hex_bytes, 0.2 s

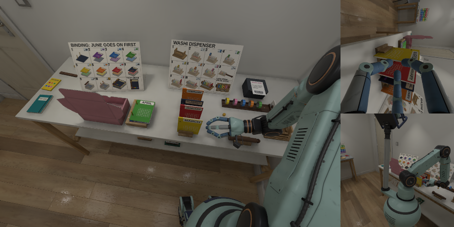R 190 612 329, -93 34 15, -21 -81 54, 23, tips 0 -20 146, 17 10 147, -17 10 146. Base. Head 0 56. Camera 726, 0 83 56, 100 0 0

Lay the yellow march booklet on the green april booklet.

818819921800800800D56800800800800800800800800800800800800800800
